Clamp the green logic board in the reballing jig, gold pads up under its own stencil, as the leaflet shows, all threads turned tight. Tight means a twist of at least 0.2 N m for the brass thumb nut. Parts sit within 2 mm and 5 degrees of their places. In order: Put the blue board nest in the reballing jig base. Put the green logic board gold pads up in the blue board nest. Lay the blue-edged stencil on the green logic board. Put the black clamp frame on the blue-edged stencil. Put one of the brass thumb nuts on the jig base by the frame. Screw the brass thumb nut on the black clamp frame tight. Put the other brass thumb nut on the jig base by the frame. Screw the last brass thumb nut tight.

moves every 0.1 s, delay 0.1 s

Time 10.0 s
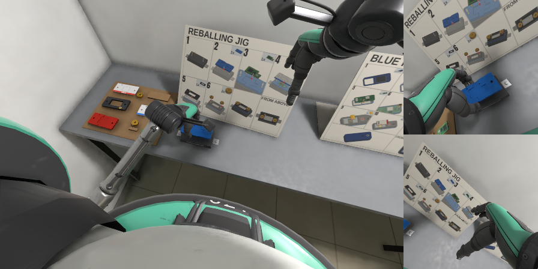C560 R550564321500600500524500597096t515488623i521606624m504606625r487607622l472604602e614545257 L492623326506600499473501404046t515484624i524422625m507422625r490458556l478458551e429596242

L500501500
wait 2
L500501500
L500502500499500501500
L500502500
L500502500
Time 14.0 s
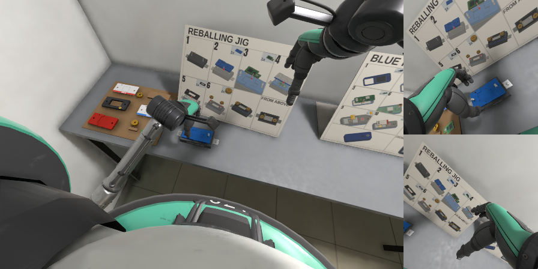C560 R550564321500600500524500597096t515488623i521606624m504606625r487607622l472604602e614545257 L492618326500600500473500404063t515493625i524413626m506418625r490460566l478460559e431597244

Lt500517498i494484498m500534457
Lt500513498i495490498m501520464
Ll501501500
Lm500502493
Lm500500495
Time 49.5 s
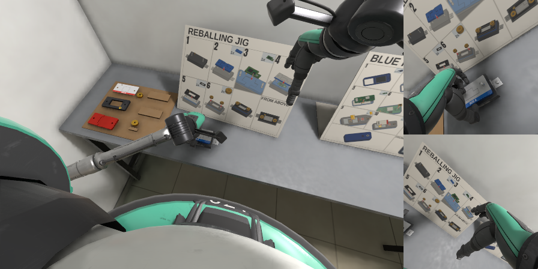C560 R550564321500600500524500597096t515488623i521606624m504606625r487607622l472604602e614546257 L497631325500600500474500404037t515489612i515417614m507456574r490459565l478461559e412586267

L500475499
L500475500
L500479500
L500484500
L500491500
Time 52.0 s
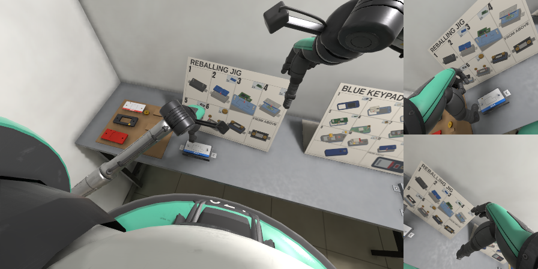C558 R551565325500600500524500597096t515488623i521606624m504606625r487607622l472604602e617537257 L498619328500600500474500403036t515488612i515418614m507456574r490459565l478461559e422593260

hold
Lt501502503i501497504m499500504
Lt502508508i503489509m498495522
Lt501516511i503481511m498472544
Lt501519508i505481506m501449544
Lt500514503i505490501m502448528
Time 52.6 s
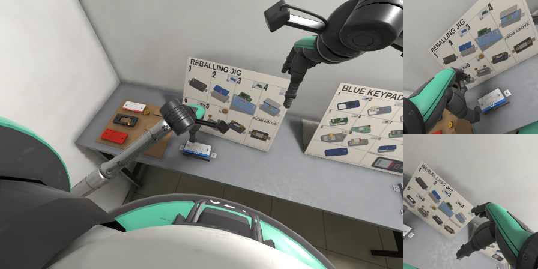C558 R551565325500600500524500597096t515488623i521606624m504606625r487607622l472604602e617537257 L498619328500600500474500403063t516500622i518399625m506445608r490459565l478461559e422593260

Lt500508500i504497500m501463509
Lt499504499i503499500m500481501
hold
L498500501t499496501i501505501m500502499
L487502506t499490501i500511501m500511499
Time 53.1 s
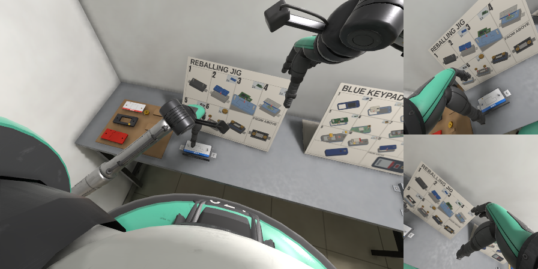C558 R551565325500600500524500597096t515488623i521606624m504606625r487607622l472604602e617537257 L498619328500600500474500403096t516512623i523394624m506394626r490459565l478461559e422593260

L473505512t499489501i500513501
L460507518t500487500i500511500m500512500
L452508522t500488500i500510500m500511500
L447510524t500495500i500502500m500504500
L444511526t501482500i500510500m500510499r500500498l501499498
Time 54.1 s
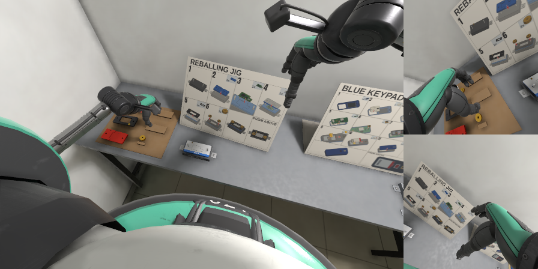C558 R551565325500600500524500597096t515488623i521606624m504606625r487607622l472604602e617537257 L448630351500600500475500403054t515486624i523417626m506417625r490460565l479461559e395575257

L444515526
L445515525501499500500
L446516524
L453518521
L463518518
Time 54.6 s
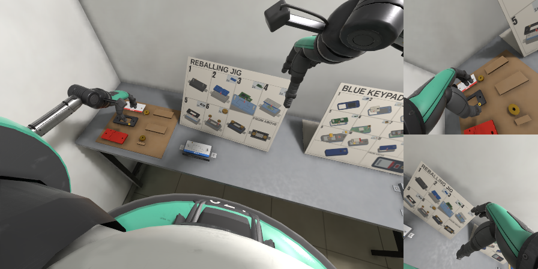C558 R551565325500600500524500597096t515488623i521606624m504606625r487607622l472604602e617537257 L418640364500600500476500403061t515491624i523415626m506415626r490459566l479461560e392570263

L478520510500500500500
L492521503
L499514500
hold
hold
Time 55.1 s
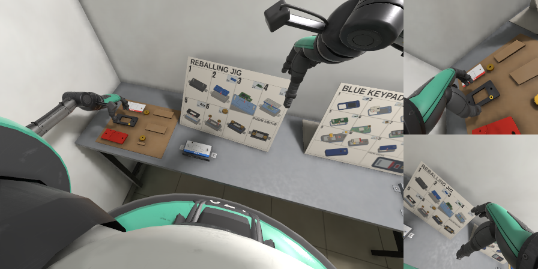C558 R551565325500600500524500597096t515488623i521606624m504606625r487607622l472604602e617537257 L410649368500600500476500403061t515491624i523415626m506415626r490459566l479461560e395572267

hold
L499510500
L499520500
L499522500
L500518500
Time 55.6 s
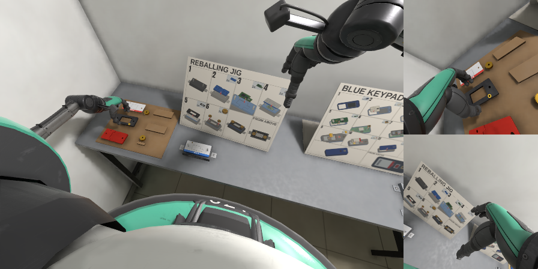C558 R551565325500600500524500597096t515488623i521606624m504606625r487607622l472604602e617537257 L410654368500600500476500403061t515491624i523415626m506415626r490459566l479461560e398575268

L500510500
hold
hold
Lt500496500i500502500m500503500
L500500500t500494500i500504500m500505500
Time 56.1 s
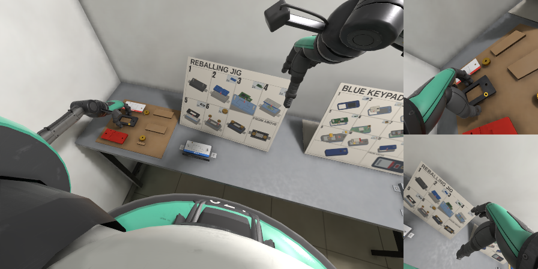C558 R551565325500600500524500597096t515488623i521606624m504606625r487607622l472604602e617537257 L410658368500600500476500403060t515491624i523415626m506415626r490459566l479461560e399576269

Lt500494500m500505500
Lt500495500i500504500m500506500
Lt500496500i500505500m500506500
Lt500501500i500505500m500501500
Li500501500
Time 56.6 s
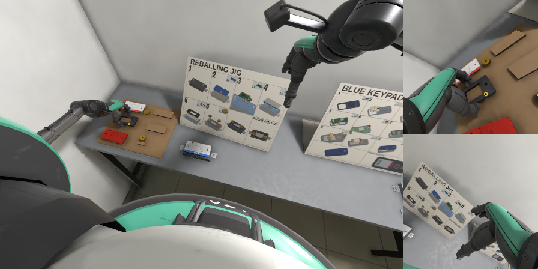C558 R551565325500600500524500597096t515488623i521606624m504606625r487607622l472604602e617537257 L410658368500600500476500403049t515486624i523422626m506422626r490459566l479461560e399576269

Lt500491499i500503499m500505498r500500499l500500499
Lt501481498i500506499m500509498r500500497l500500497
Lt502475495i499510498m500512497l501500497
L500497500r500500497
L500484500t502476495i499512498m500513497r500500497l501499497
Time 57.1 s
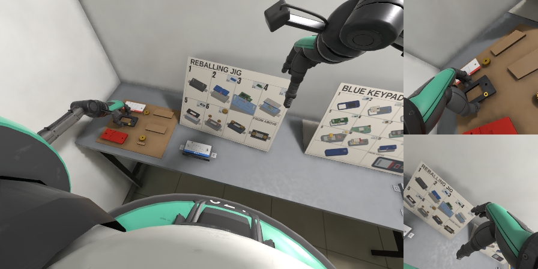C558 R551565325500600500524500597096t515488623i521606624m504606625r487607622l472604602e617537257 L410658368500600500476500403046t515484624i523422625m506422625r490460563l479461557e399576269

L501470499500502500500t501477495
L510462493500511500500r500500497
L522463487500522500500r499500497l500500498
L532475481500533499500
L539489477499541499500r500499497l500500498
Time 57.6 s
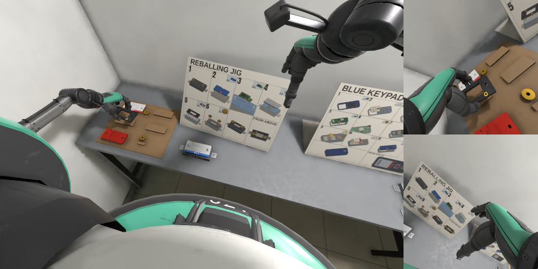C558 R551565325500600500524500597096t515488623i521606624m504606625r487607622l472604602e617537257 L418641363499600501448501414046t515484624i524422625m507422625r490460559l479460553e391567266

L542496477499545499500
L544497477500545499500
L543498476500545499500r499499499l500499499
L543498476499545499500
L543498476499545499500
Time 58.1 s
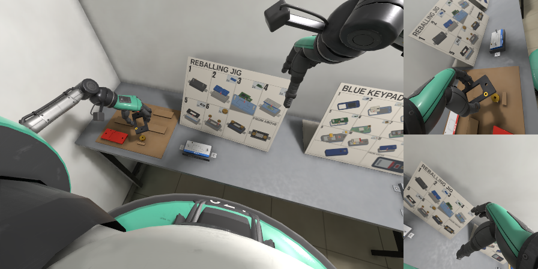C558 R551565325500600500524500597096t515488623i521606624m504606625r487607622l472604602e617537257 L440640350500600500402500480046t515484624i524422625m507422625r490458557l479459552e395570272

L543499476499545500500t502477495r500499499l500499499
L542499477499545500500
L542499477499545500500
L543500477499545499500
L543500477499544499500
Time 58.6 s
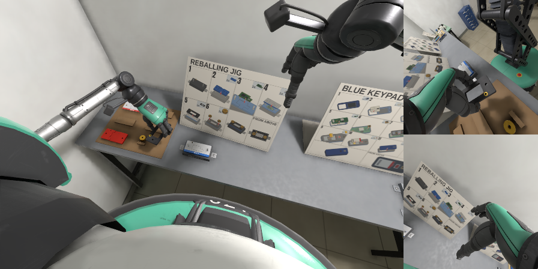C558 R551565325500600500524500597096t515488623i521606624m504606625r487607622l472604602e617537257 L463640337500600500420500559046t516484624i524422625m507422625r490457556l478458551e409575284

L543500477500544500500
L543501477500544501500
L543501477499544501500
L542501478499543500500e539498522
L537502480499538500500e533490523
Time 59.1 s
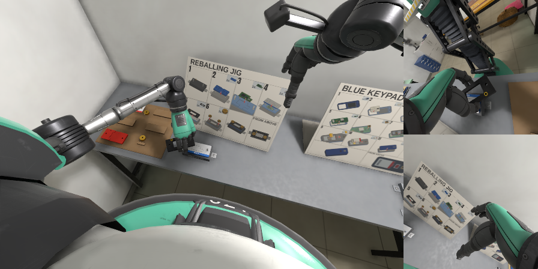C558 R551565325500600500524500597096t515488623i521606624m504606625r487607622l472604602e617537257 L486641325500600500489500599046t516484624i524422625m507422625r490457556l478458551e429577296

L530503483500532500500e530490519
L522506488500523500500e525495510
L514509492500514500500
L506506496500507500500
L502501498
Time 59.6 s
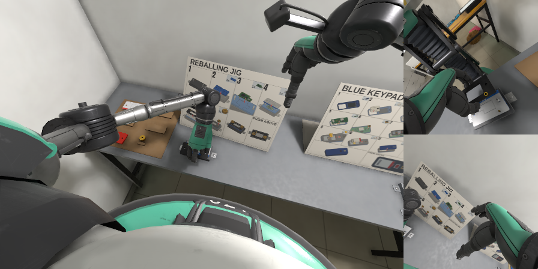C558 R551565325500600500524500597096t515488623i521606624m504606625r487607622l472604602e617537257 L497645319500600500528500596046t516484624i524422625m507422625r490457556l478458551e440575301

L500500500
hold
L500500502
L502500510499499499500
L504500518
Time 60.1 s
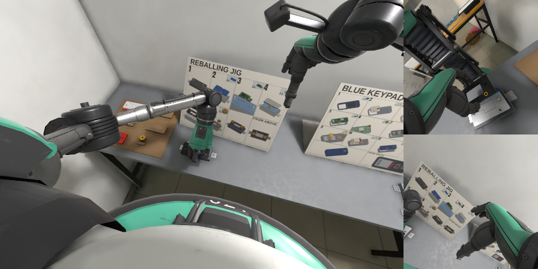C558 R551565325500600500524500597096t515488623i521606624m504606625r487607622l472604602e617537257 L497645321501600499527500596046t516484624i524422625m507422625r490457556l478458551e442574301

L505500519499500499500
L503501516
L502503510
L501506503
L500506501
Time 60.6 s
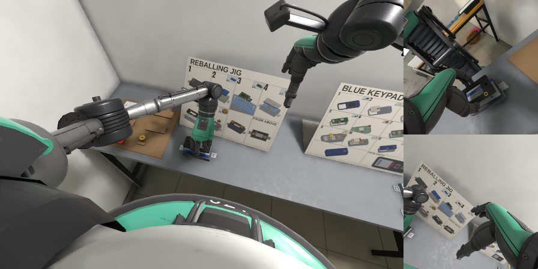C558 R551565325500600500524500597096t515488623i521606624m504606625r487607622l472604602e617537257 L499647328501600498527501596046t516484624i524422625m507422625r490457556l478458551e448573303

L500506500
hold
hold
hold
hold
L499501500500500499500
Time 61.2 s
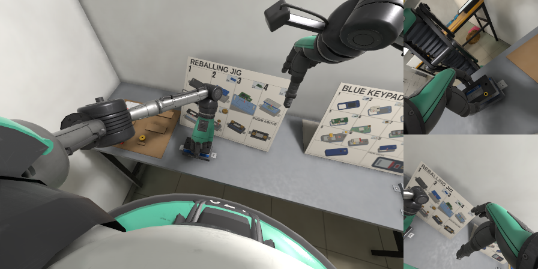C558 R551565325500600500524500597096t515488623i521606624m504606625r487607622l472604602e617537257 L499648328501600499528501596046t516484624i524422625m507422625r490457556l478458551e449573303

hold
L500502499
L500502499
L500503500
L500502500
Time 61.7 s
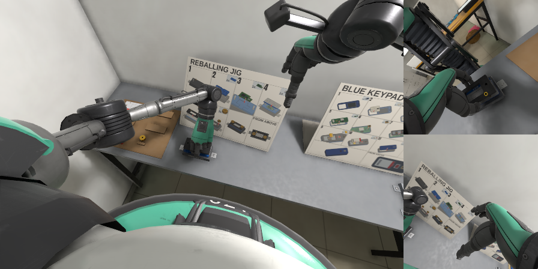C558 R551565325500600500524500597096t515488623i521606624m504606625r487607622l472604602e617537257 L499650328502600499528501596046t516484624i524422625m507422625r490457556l478458551e449573303

L500501500
hold
hold
hold
L500501500
L500502500500501500500
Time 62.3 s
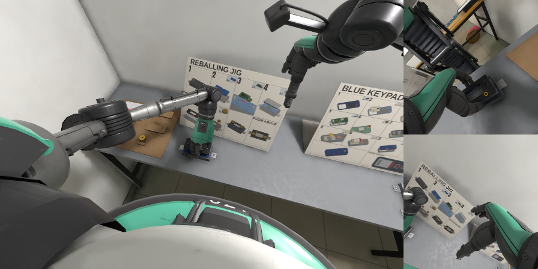C558 R551565325500600500524500597096t515488623i521606624m504606625r487607622l472604602e617537257 L499651328502600499528501596046t516484624i524422625m507422625r490457556l478458551e450573303

L500503499
L500503500
L500504500
L500503500
hold
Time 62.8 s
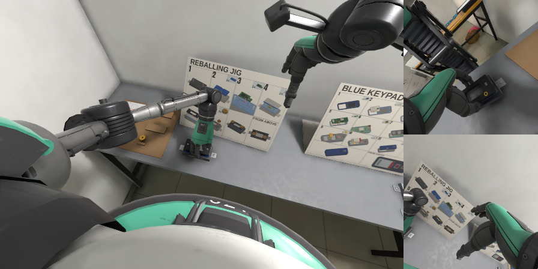C558 R551565325500600500524500597096t515488623i521606624m504606625r487607622l472604602e617537257 L499653328502600499528501596046t516484624i524422625m507422625r490457556l478458551e451574302

hold
hold
L501499499
L501499498
L500500499
L499500501
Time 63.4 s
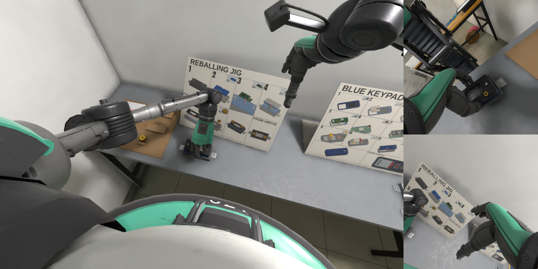C558 R551565325500600500524500597096t515488623i521606624m504606625r487607622l472604602e617537257 L499652327502600499528501596046t516484624i524422625m507423625r490457556l478458551e451574302

L499500502
L499499503
L500499501
L501499499
L501500498
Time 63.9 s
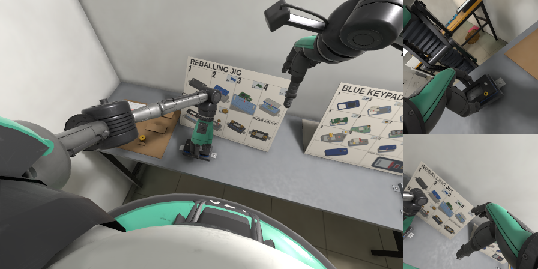C558 R551565325500600500524500597096t515488623i521606624m504606625r487607622l472604602e617537257 L499653328502600499528501596046t516484624i524422625m507422626r490457556l478458551e451574302

L501500497
L501500499
L500500501
hold
L500499500
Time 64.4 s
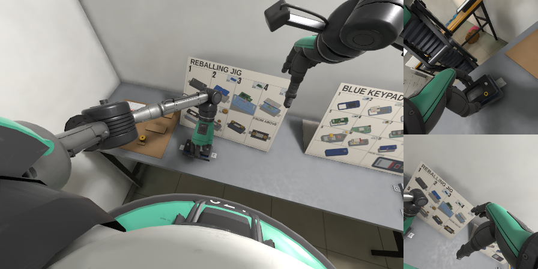C558 R551565325500600500524500597096t515488623i521606624m504606625r487607622l472604602e617537257 L499653328502600499528501596046t516484624i524422625m507423626r490457556l478458551e451574302

hold
Lt500476495i499511499
hold
L500499500
Lt500482497i499508499m499510498
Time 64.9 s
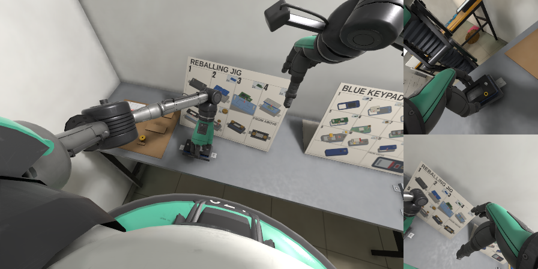C558 R551565325500600500524500597096t515488623i521606624m504606625r487607622l472604602e617537257 L499653328502600499528501596046t516484624i524422626m507423626r490457556l478458551e451574302

L500501500t500494499i500503499m500503499
L500503500t500501500i500499500m500499500
Lt500501500i500499500
Lt500502500i500498500m500498500
Lt500502500i500498500m500498500
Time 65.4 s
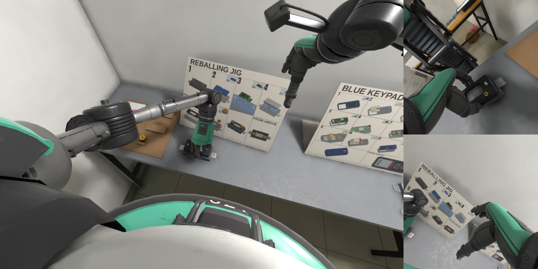C558 R551565325500600500524500597096t515488623i521606624m504606625r487607622l472604602e617537257 L499654328502600499528501596050t516486624i524421626m507421626r490457556l478458551e451574302

L499498500t500506500i500495500m500494500r500501501l500501501
L499490500r500503503
L500483500501500501500t499503500r500502506l501502505
L500481500501500502500l501501504
L500484499
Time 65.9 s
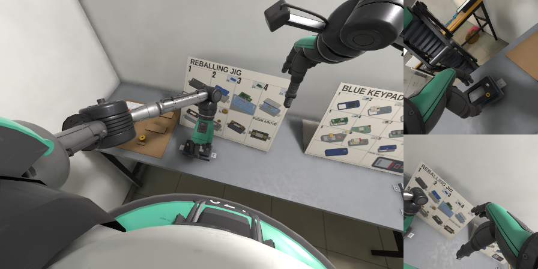C558 R551565325500600500524500597096t515488623i521606624m504606625r487607622l472604602e617537257 L499649328501600500528500596061t516491624i524416625m507415626r490460560l478460554e448573303

L501491499500500501500r500500502l501501503
L500497500r500500502
Lr500500502l500501503
Lr500500502l500500502
L498499500500499500500t500497500i500503500m499503500r500500502
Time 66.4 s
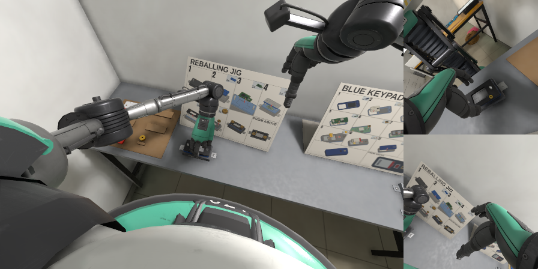C558 R551565325500600500524500597096t515488623i521606624m504606625r487607622l472604602e617537257 L499645328500600500528500596061t515491624i524415625m507415626r490460564l479461558e448572303

L491492502500493500500t500491500i500508500m499509500
L481486504500486500500t500488500i500512500m500512500r500500501l500500501
L465488508500476500500t500497500i500504500m500505500
L452493511500466499500t500490498i499505499m500505498r500500499l500500499e447497490
L444497513500460499500t499500500i500503500m500503500r500500501l500499500
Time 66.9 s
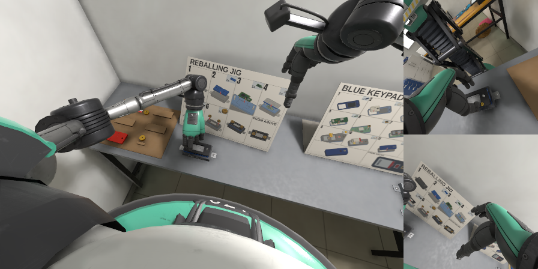C558 R551565325500600500524500597096t515488623i521606624m504606625r487607622l472604602e617537257 L485641331500600500493500600042t515482624i524425625m506425625r490460566l478461559e430572301

L441498513500458499500t500497500i500504500m500504500
L440499513500457500500t500496500m500503500r500500501
L441500514500457500500t502478495i499510498m500510497r500500497l501500498
L442502513500457499500t500499500i500501500m500501500r500500499l501500500
L444504513500459499500m500498501
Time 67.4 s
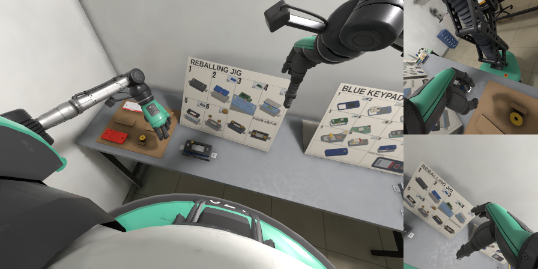C558 R551565325500600500524500597096t515488623i521606624m504606625r487607622l472604602e617537257 L453641339500600500423500564018t516467622i523434624m506434624r490460565l479461558e403567287

L451509512500465500500
L462514509500473500500i500498500r500500501e484492486
L480519505501485500500i500499500
L494521501
L501514500
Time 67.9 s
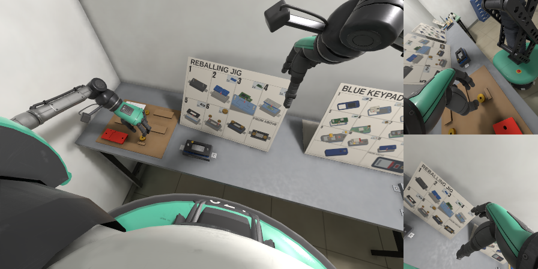C558 R551565325500600500524500597096t515488623i521606624m504606625r487607622l472604602e617537257 L436649343500600500404501527033t515478624i524429625m506429625r490460566l479461559e397566280

L501504500500500500500
hold
hold
L497510499
L495519500
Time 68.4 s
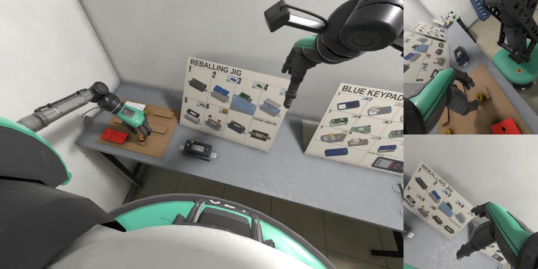C558 R551565325500600500524500597096t515488623i521606624m504606625r487607622l472604602e617537257 L435652343500600500404500527034t515478624i524429625m506429625r490460566l479461559e398567281

L496521500
L499517500
L500510500
hold
hold
